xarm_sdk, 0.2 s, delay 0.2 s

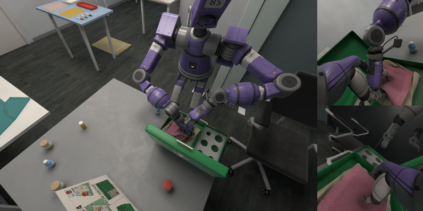R 419 112 785, 1 4 -100, 6 100 4, 44, tips 15 17 124, 24 76 125, 6 77 125, -10 40 66. L 408 131 906, 6 1 -100, -78 63 -4, 66, tips 15 -9 124, 24 -90 125, 8 -90 126, -10 -40 66. Base. Camera 906 127 1648, -56 -25 -79, -42 91 1
right.set_servo_cartesian([418.7, 111.9, 784.6, 177.6, 0.2, 176.3])
right.set_gripper_position(393)
right.move_thumb(15.0, 17.0, 124.4)
right.move_index(23.9, 76.1, 125.1)
right.move_middle(6.5, 76.6, 125.2)
right.move_ring(-10.2, 40.0, 66.2)
left.set_servo_cartesian([408.1, 131.4, 906.1, -177.6, 2.3, -129.0])
left.set_gripper_position(583)
left.move_thumb(15.0, -9.4, 124.3)
left.move_index(24.3, -90.2, 125.2)
left.move_middle(7.5, -90.3, 126.0)
left.move_ring(-9.9, -40.2, 65.9)
base.move(0.0, 0.0, 0.0)

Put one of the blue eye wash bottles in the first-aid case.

right.set_servo_cartesian([418.2, 113.9, 789.3, 179.4, 0.0, 176.7])
right.set_gripper_position(395)
right.move_thumb(15.2, 17.0, 124.4)
right.move_index(23.6, 76.2, 125.5)
right.move_middle(6.5, 77.2, 125.1)
right.move_ring(-10.2, 39.9, 66.3)
left.set_servo_cartesian([405.7, 131.3, 903.6, -178.5, 2.1, -129.6])
left.set_gripper_position(588)
left.move_thumb(15.1, -9.4, 124.3)
left.move_index(29.4, -94.7, 124.9)
left.move_middle(6.4, -85.4, 125.6)
left.move_ring(-9.9, -40.6, 65.2)
base.move(0.1, -0.1, 0.0)
